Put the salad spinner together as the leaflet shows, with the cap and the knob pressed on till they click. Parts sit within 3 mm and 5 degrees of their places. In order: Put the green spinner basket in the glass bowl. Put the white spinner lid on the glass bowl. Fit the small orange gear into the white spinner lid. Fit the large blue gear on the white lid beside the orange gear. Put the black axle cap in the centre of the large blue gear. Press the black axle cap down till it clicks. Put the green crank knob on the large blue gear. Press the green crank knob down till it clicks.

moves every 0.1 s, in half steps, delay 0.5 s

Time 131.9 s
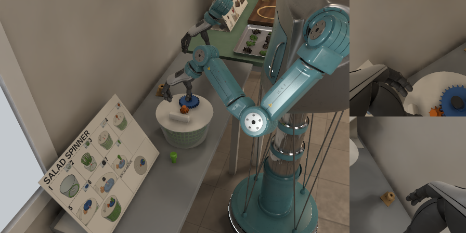C542 R518695580501600500400501507094t515492624i524601626m506601625e577624640 L495699499500600500599500484048t516485624i524422625m506422626e557677441

L488584443500512500500
L493592467500510500500
L496578486500508500500
L499554497500506500500
L502528501
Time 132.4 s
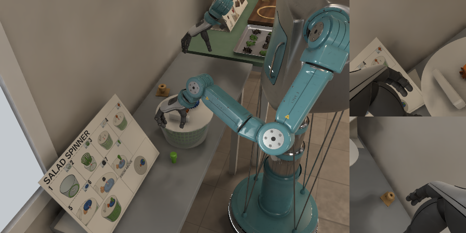C542 R518695580500600500400500507094t515492624i524601626m506601625e577624640 L489709473500600500597500475048t515485624i524422625m506421626e565675420

hold
hold
hold
L500516500
L498532499t500497500i500503500m500503500
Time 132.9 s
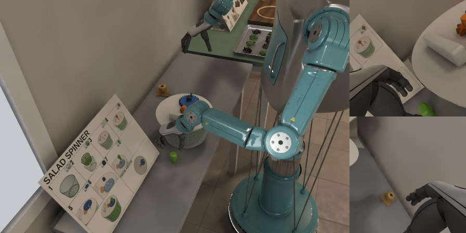C542 R518695580501600500400501507094t515492624i524601626m506601625e577624640 L487728467500600500594500467048t515485624i524422625m506421626e569676416

L500538500t500491500i500508500m500509500
L500534500t500488500i500512500m500512500
L500532500t500488500i500511500m500513500
L500528500t500490500i500510500m500506500
L500516500t500496500i500505500m500506500
Lt500498499i500501500m500502499
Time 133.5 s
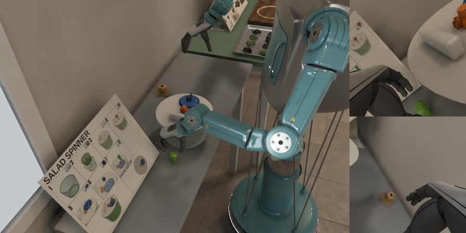C542 R518695580501600500400501507094t515492624i524601626m506601625e577624640 L487731467500600500595500467047t515484625i524422625m506422626e570676418

Lt501491497i499503499m500505498
Lt502484495i499506498m500507497
Lt502482494i498507497m500508496
L501494498t502482494i498509497m500510496
L500482500
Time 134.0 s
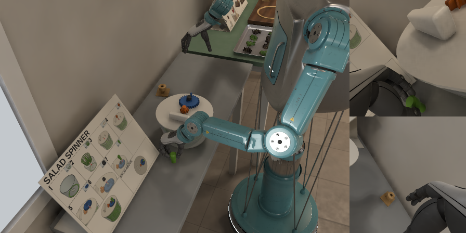C542 R518695580501600500400500507094t515492624i524601626m506601625e577624640 L487738467500600500594500467021t515472625i524436626m506436626e570678420

L498472499t501483495
L498468499
L500476500
hold
hold
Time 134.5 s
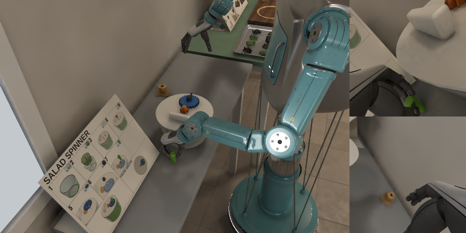C542 R518695580501600500400501507094t515492624i524601626m506601625e577624640 L487738467500600500594500467018t515470624i523436625m506437625e570678420

hold
L498478499500504500500
L496454498500508500500
L496424500500512500500
L496404503500516500500e474464468
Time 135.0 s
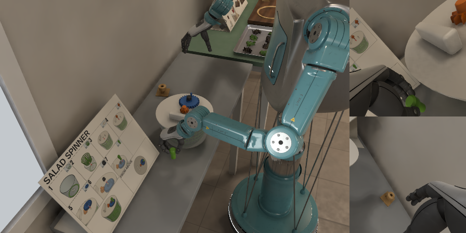C542 R518695580501600500400501507094t515492624i524601626m506601625e577624640 L487732467500600500595500467018t515470624i523436625m507437625e570677418

L499392513500518500500
L506396526501520498500
L515404547503520499500
L523416565503520499500
L532434582500518500500
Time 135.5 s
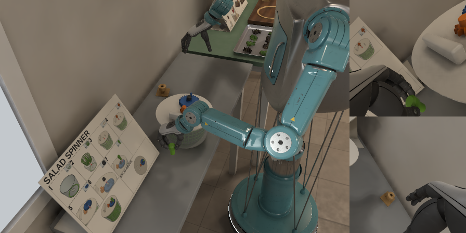C542 R518695580501600500400501507094t515492624i524601626m506601625e577624640 L487724467500600500593500463018t515470624i523437625m507437625e568674415

L535448590500518500500
L537464598501518498500
L540478602501520498500
L541496603501520498500
L540510602500518500500
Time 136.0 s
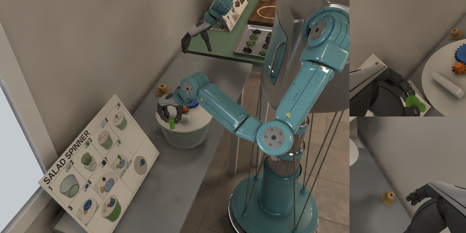C542 R518695580501600500400501507094t515492624i524601626m506601625e577624640 L490698476500600501585501447018t515470624i523437625m507437625e560667413

L539522599502520501500
L536528593503520499500
L529524571501514498500
L520516547
L510508524
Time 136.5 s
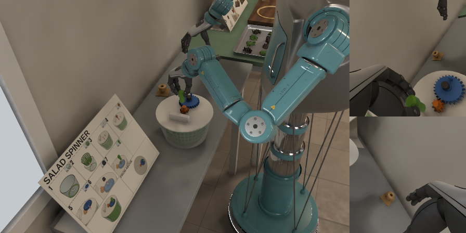C542 R518695580501600500400501507094t515492624i524601626m506601625e577624640 L500690501501600501575500434018t515470624i523437625m507437625e552669426

L504504509502500501500
hold
hold
hold
L499510497
